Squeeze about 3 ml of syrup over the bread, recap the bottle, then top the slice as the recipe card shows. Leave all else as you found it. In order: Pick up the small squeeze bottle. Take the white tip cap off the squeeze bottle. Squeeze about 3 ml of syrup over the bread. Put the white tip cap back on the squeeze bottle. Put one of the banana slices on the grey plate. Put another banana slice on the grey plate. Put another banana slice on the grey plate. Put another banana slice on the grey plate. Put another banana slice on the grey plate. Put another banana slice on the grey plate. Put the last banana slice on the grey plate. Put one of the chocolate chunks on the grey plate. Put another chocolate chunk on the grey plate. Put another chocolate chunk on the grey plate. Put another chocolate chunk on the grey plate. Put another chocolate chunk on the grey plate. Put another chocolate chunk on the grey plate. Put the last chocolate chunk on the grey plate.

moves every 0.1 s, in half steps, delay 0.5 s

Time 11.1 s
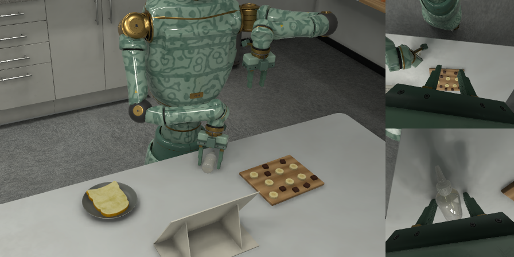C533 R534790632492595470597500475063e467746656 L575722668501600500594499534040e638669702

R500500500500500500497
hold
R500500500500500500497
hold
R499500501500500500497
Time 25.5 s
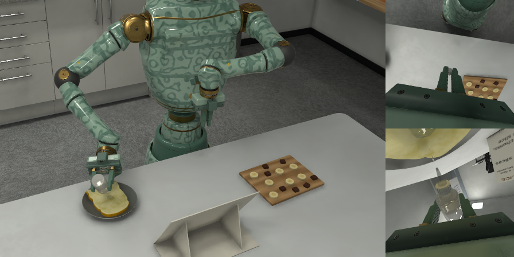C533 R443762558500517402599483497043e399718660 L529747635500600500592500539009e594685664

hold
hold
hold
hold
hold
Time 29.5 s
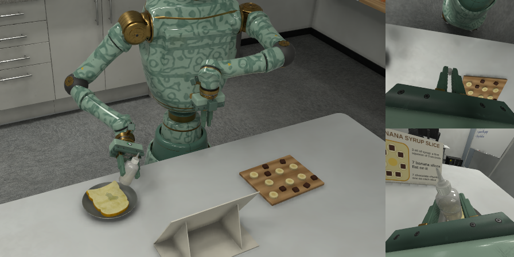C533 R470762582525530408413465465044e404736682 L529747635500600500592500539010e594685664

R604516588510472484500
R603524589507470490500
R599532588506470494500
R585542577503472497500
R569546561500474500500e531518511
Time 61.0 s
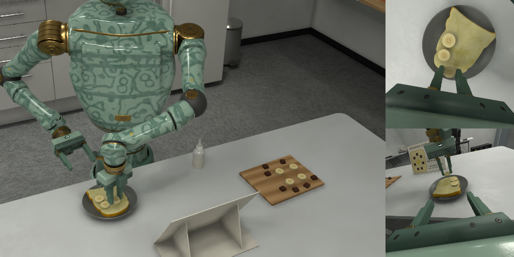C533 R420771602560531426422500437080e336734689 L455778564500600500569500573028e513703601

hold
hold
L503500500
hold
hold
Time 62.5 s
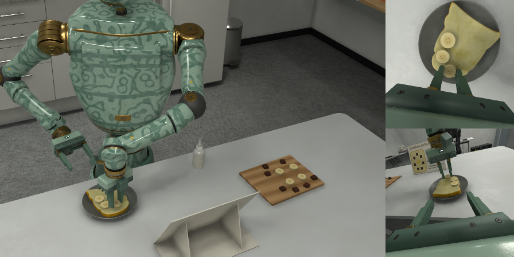C533 R420771602560531426422500437080e336734689 L455783564500600500569500573028e513705601

L516464507
L553468520
L592480537500500500506
L615492548
L619496549
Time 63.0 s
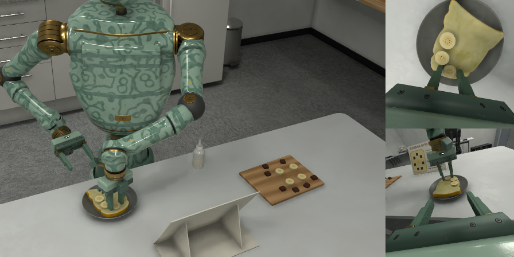C533 R420771602560531426422500437080e336734689 L455784564500600500569500573035e512707602

L621500548
L622502549501500499500
L621502551
L621502551
L622500549
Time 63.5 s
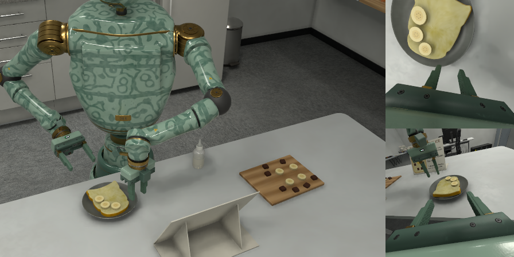C533 R420771602560531426423500437080e336734689 L476778573499600499569501573041e533702604

L621500548
L619500549
L619502549
L619500549
L618500548499500499500
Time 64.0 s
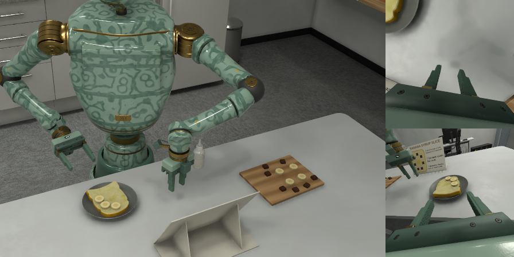C533 R420771602560531426423500437080e336733689 L508778586500600500569501573041e562699621

L619500549
L621500548
L619500546
L619500546
L618500548
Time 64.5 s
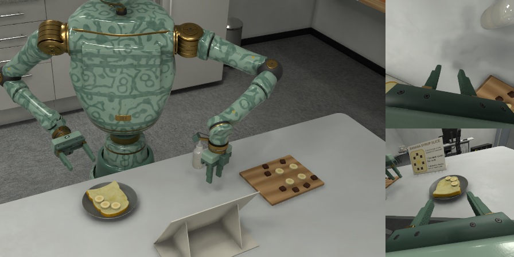C533 R420771602560531426423500437080e336734689 L541778599499600500569500573041e581694647

L618500548
L617502546
L609504542500500497500
L582510533
L550516521
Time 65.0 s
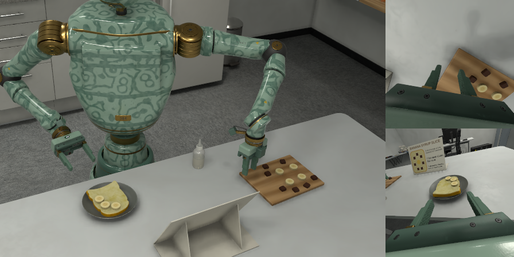C533 R420771602560531426423500437080e336734689 L573778613499600500569501573041e587686671

L521512510
L506504503
hold
hold
hold
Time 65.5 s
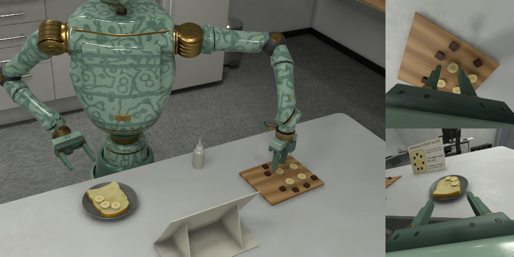C533 R420771602560531426422500437080e336734689 L600780624500600500568500573041e588682681

hold
L497500500
hold
hold
L499500501
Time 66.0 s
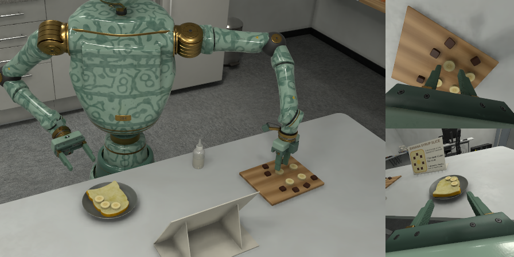C533 R420771602560531426422500437080e336734689 L602781624500600500569500573041e588683680

hold
L500502500
L500512500
L499522501
L499524501
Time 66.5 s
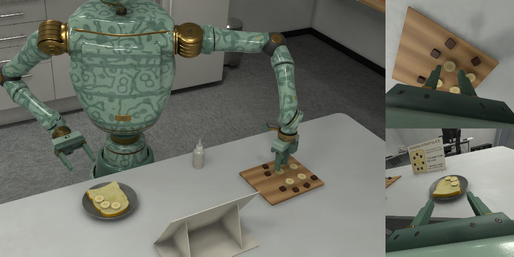C533 R420771602560531426422500437080e336734689 L602781624500600500569500573041e588683680

L500522500
L500516500
L500508500500500500488
L500502500
hold
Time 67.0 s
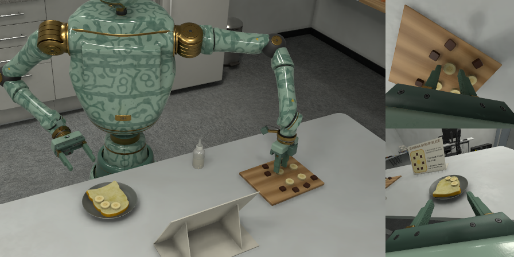C533 R420771602560531426422500437080e336734689 L601785624500600500569500573041e588684678

hold
L499496501
L499480501
L493460499500502500500
L460448489500508500500
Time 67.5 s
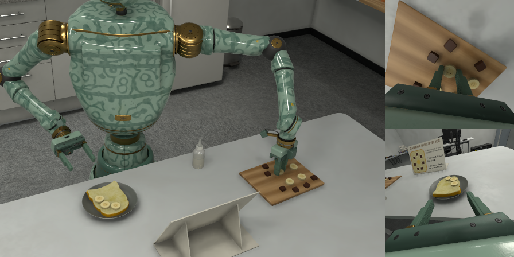C533 R420771602560531426422500437080e336734689 L601787624500600500569500573029e588685677

L423448481500510500500
L398468473500512500500
L382488469501512501500
L376500466501510501500
L375500468500510500500
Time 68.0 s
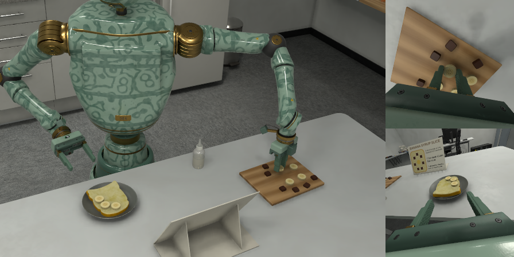C533 R420771602560531426422500437080e336734689 L600782624500600500569500572029e588683679

L375500468499512501500
L377498469500512503500
L377500469501510501500e486530417
L377500469500510500500e478532408
L378498468500510500500
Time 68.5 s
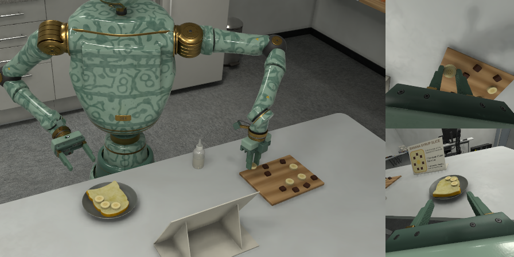C533 R420771602560531426422500437080e336734689 L570776616501600500577499564029e588684676

L377498469501510501500
L377498469500510503500
L378500471499510501500
L378500471500512500500
L377498469500512500500
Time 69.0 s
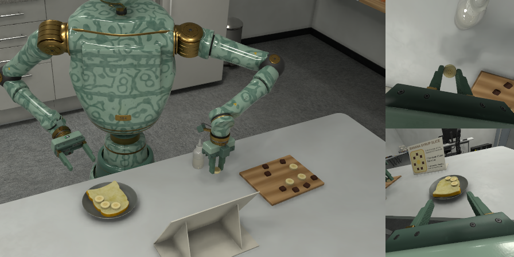C533 R420771602560531426422500437080e336733689 L536776607501600500583499556029e584693656

L378498468499510501500
L378498468500510503500
L377498469501512501500
L375498468499512501500
L378498468499510501500
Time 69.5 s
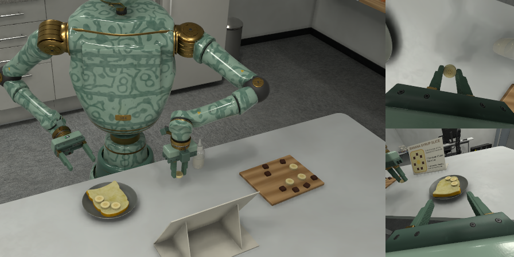C533 R420771602560531426422500437080e336733689 L503776598501600500588499547029e568703629

L379498469499510501500
L379500469499510501500
L385502472499510501500
L413506477499508501500
L447512485499506501500
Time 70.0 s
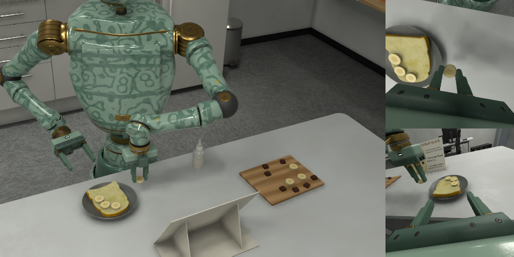C533 R420771602560531426422500437080e336733689 L469776589501600500593499538029e540707609

L479510493500504503500
hold
L501500499
hold
hold
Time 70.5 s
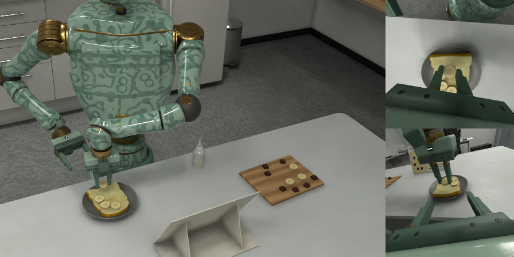C533 R420771602560531426422500437080e336733689 L441777582501600500595499530029e509708602

hold
L503498500
L504498501
hold
hold
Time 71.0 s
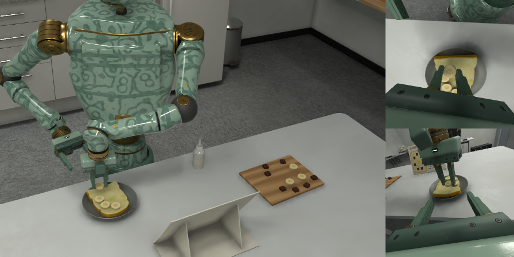C533 R420771602560531426422500437080e336733689 L439778581500600500596500529029e506710603

hold
L499512499
L496524499
L496526499
L499522499
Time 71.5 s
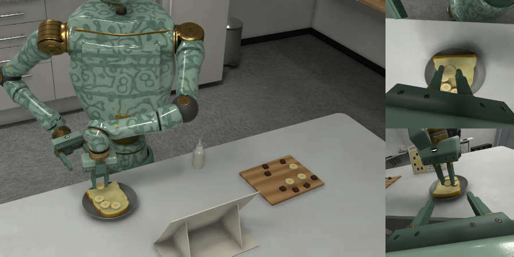C533 R420771602560531426422500437080e336733689 L440778581500600500596500529029e507709603

L500514500
L500508503500500500506
L500504500
hold
hold
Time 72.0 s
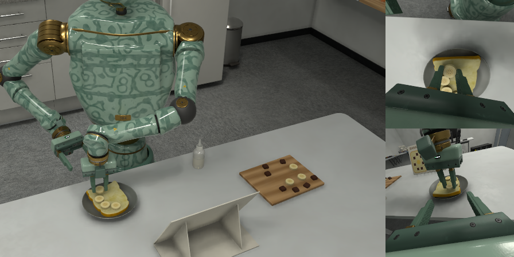C533 R420771602560531426422500437080e336733689 L439783581500600500596500529029e505712604

L501496501
L504480501
L516464504
L557468511500502500500
L599480516499504499506
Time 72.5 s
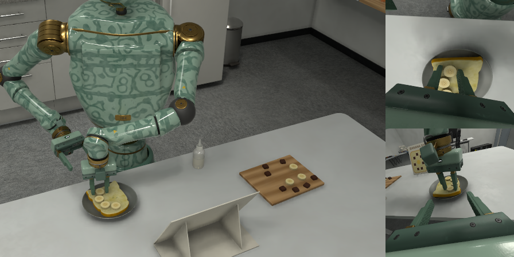C533 R420771602560531426422500437080e336733689 L439785581500600501596500529035e505713605

L622492521
L628498521500502500500
L628500521
L628502521501504499500
L629502522
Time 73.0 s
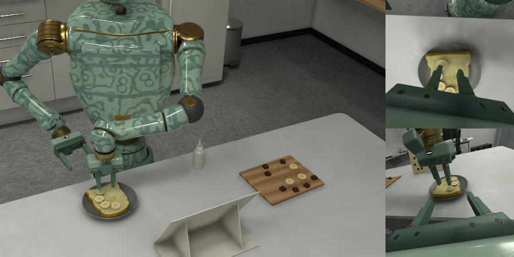C533 R420771602560531426423500437080e336733689 L447779582500600500596500528035e512710603

L629500522501502499500
L628500521500502500500
L628502521500502500500
L629502522501502499500
L628500521501504499500
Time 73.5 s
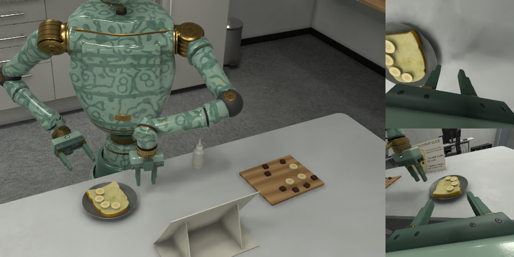C533 R420771602560531426423500437080e336733689 L485778588500600499597500525041e550707614

L628500521
L626500522500502500500
L625500521499502499500
L626500519500504497500
L628500521
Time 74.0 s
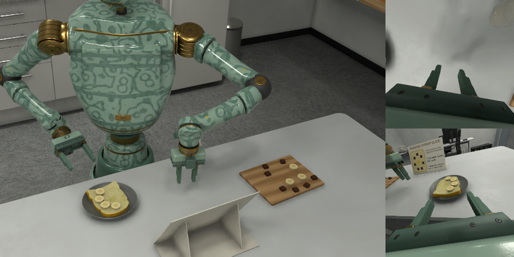C533 R420771602560531426423500437080e336733689 L516778594500600500597500523041e570702631

L625500521500502500500
L626500519500502500500
L626500519499504499500
L628500521
L625500521500502497500
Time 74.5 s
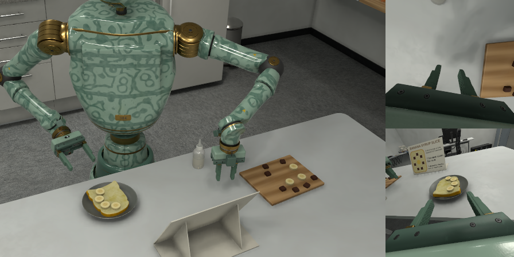C533 R420771602560531426423500437080e336733689 L554778600500600500598500520041e585693658

L622502521501504499500
L616504518
L588510513499502499500
L552516509
L523512505
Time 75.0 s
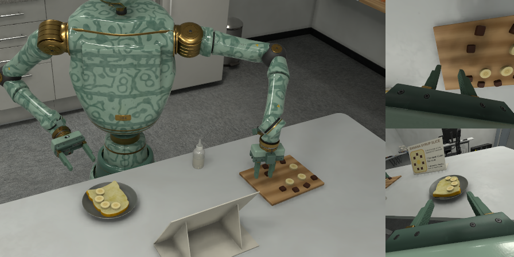C533 R420771602560531426422500437080e336733689 L585778606500600500598501518041e587688668

hold
hold
L499498499
hold
hold
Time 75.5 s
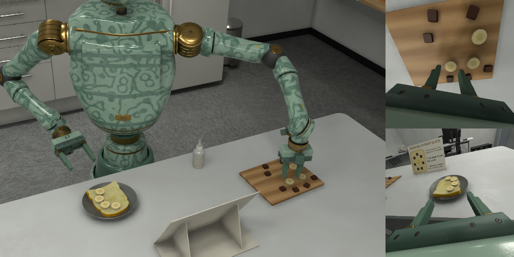C533 R420771602560531426422500437080e336733689 L609781609500600500599500517041e587689668

hold
L500512500
L499524499
L499528499
L499524501
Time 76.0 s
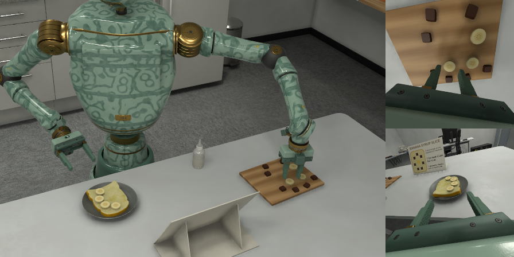C533 R420771602560531426422500437080e336733689 L609781609500600500599500516041e587689668

L499516501
L500508500500502500488
hold
hold
hold
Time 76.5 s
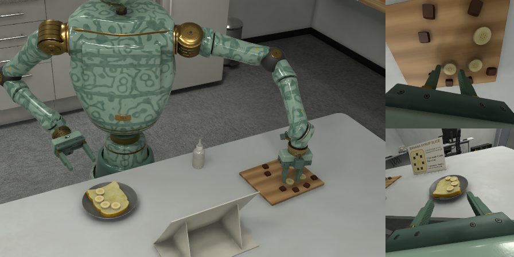C533 R420771602560531426422500437080e336733689 L609786609500600500599500516041e586691666

L500496500
L500478500
L493460499
L457450492
L419452483
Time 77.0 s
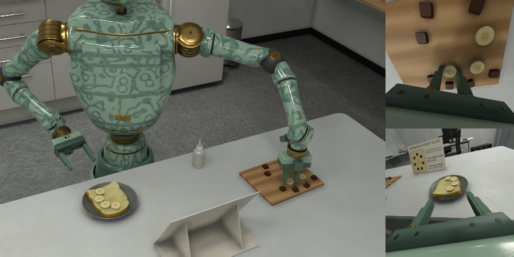C533 R420771602560531426422500437080e336733689 L609787609500600500599500515030e586693665

L394468475
L379488472
L374498469
L375500471e494512458
L375500471
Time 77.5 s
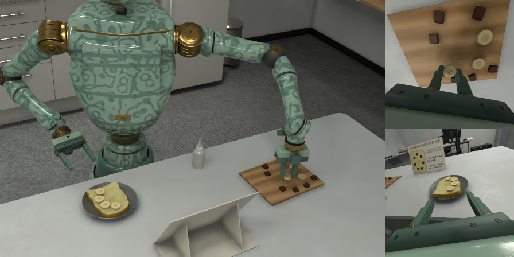C533 R420771602560531426422500437080e336733689 L602779608500600500599500516030e587689668

L375498471
L374500472
L377500472501500501500
L377498472
L375498471
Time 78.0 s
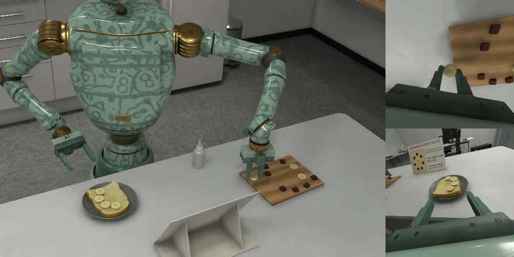C533 R420771602560531426422500437080e336734689 L570777600501600500599499516030e586690664

L375500471
L377500472
L377498472
L375498471
L375498471e415510421
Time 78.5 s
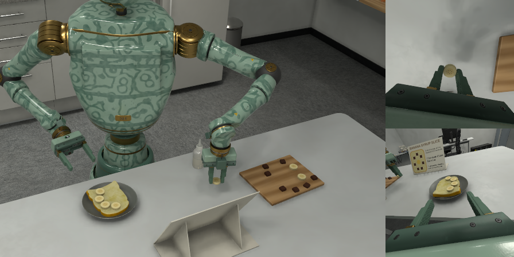C533 R420771602560531426422500437080e336734689 L536776591501600500599499515030e580697646

L377498472
L377498472
L377500472
L378500471
L386502473
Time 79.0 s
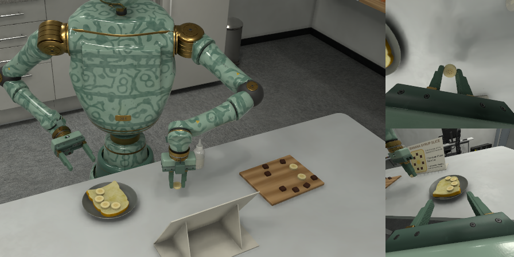C533 R420771602560531426422500437080e336734689 L498777582501600500599499516030e558704618

L413506480500500503500
L448510488
L477508495
hold
hold
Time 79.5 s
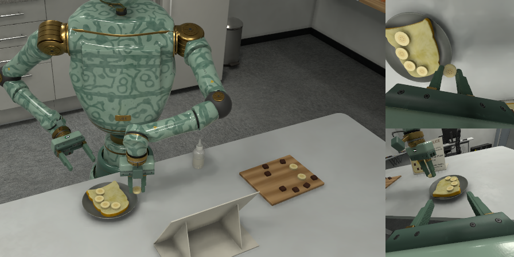C533 R420771602560531426422500437080e336734689 L468777575501600500599499516030e534706606

hold
L503512500
L503524500
L501526501
L500522500
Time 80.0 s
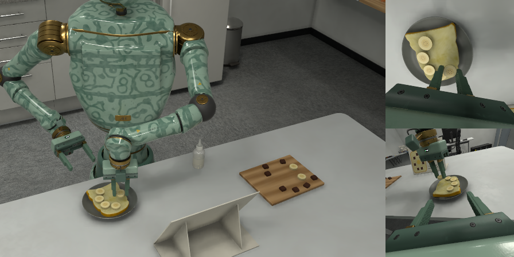C533 R420771602560531426422500437080e336734689 L458779572500600500599500516030e521708603

L500514500
L500508503500500500505
hold
hold
L500500500
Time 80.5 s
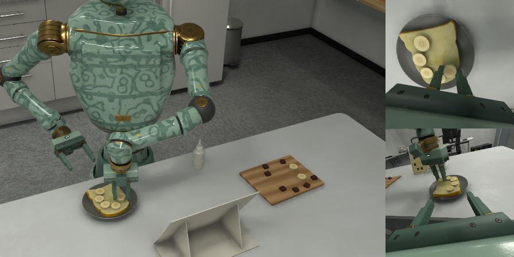C533 R420771602560531426422500437080e336734689 L458783572500600500599500516030e521710604

L500496500
L501480501
L513464504
L551466519
L591478533500500500506
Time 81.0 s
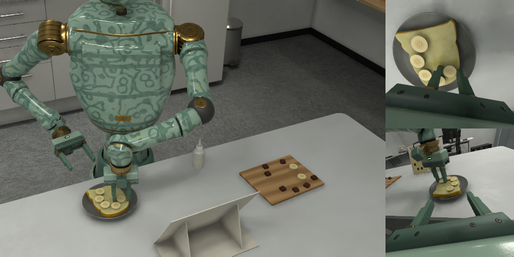C533 R420771602560531426422500437080e336734689 L459785573500600500599500516035e520712604

L612490542
L618498545
L619500546501500499500
L619502546
L621502545
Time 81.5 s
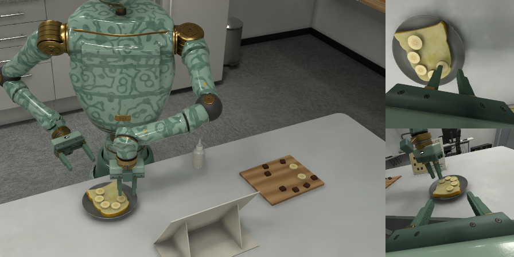C533 R420771602560531426423500437080e336734689 L466779575500600500599500516037e527708604

L621502545
L621500545
L618500545
L619500544
L619500544
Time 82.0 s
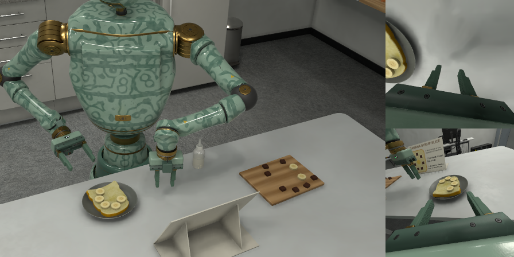C533 R420771602560531426423500437080e336734689 L498778587500600500599500516041e557705618

L618502545499500499500
L617500544
L619500544
L618500542
L619500544
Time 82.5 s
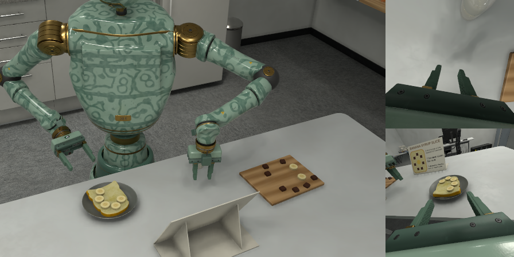C533 R420771602560531426423500437080e336734689 L530778599500600500599500516041e578699642

L619500544
L618500545
L617500544
L618500542
L618500542500500497500
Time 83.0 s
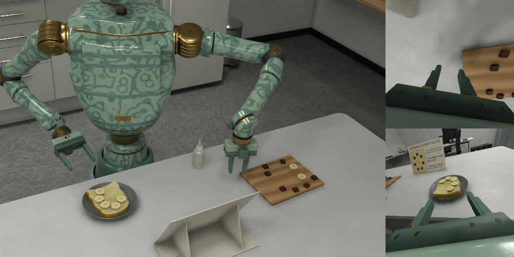C533 R420771602560531426423500437080e336734689 L562778612500600500599501516041e587689667

L614502544
L608504541
L581510531
L550516518
L521512507
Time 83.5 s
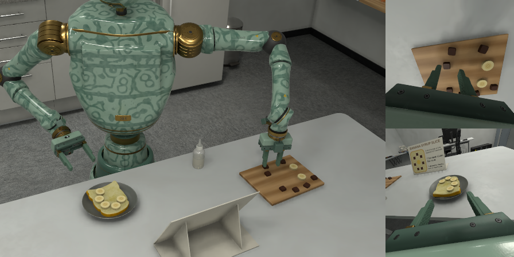C533 R420771602560531426422500437080e336734689 L595778624499600500599501516041e588681681

hold
hold
hold
hold
hold
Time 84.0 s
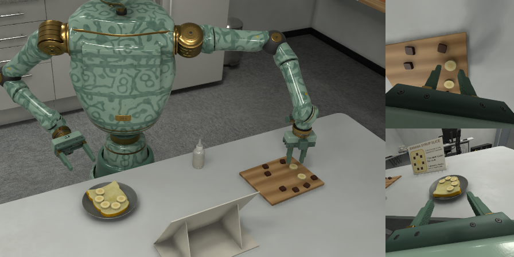C533 R420771602560531426422500437080e336734689 L616781632500600500599500516041e588681681

hold
L497500500
hold
L499500501
hold
